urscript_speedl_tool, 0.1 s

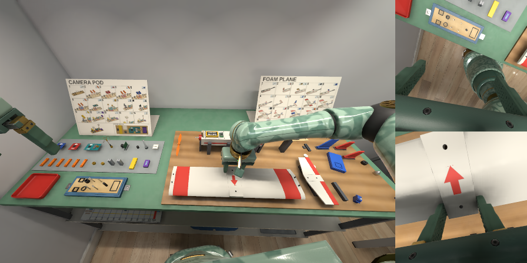R 143 496 260, 0 100 -2, -100 0 3, 49. L -379 235 165, 0 100 0, 99 0 14, 110. Base. Head -8 46. Camera 564, 0 72 69, 100 0 0

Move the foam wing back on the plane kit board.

speedl(in_tool([0.000, 0.000, 0.000, 0.00, 0.00, 0.00]), a=5) # right
rq_move(143) # right
speedl(in_tool([0.000, 0.000, 0.000, 0.00, 0.00, 0.00]), a=5) # left
rq_move(0) # left
set_base([0.000, 0.000, 0.00])
set_head([0.00, 0.00])
